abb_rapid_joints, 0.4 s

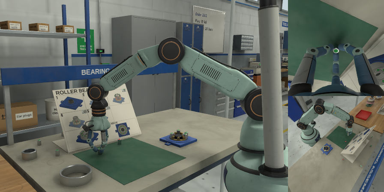R joints -15 48 71 -2 55 46, 589 167 910, 0 0 -100, 87 -50 0, 17, tips 0 -16 147, 14 8 147, -16 9 147. Torso joints 294. Base. Camera -72 1038 1327, 45 -88 -17, -89 -46 1
MoveAbsJ [-15.5,48.1,70.6,-2.0,55.1,46.3], vmax, fine, tool0;
g_MoveTo 17.1;
Set_thumb [0.0,-15.9,146.9];
Set_index [13.6,7.9,147.2];
Set_middle [-15.7,8.8,146.6];
Set_torso [294.4];
Set_base [0.0,0.0,0.0];

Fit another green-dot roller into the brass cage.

MoveAbsJ [-15.5,47.7,70.7,-2.0,55.5,46.3], vmax, fine, tool0;
g_MoveTo 0.0;
Set_thumb [0.0,-8.9,144.4];
Set_index [5.2,2.7,143.5];
Set_middle [-8.2,4.9,143.6];
Set_base [-0.2,0.0,0.0];
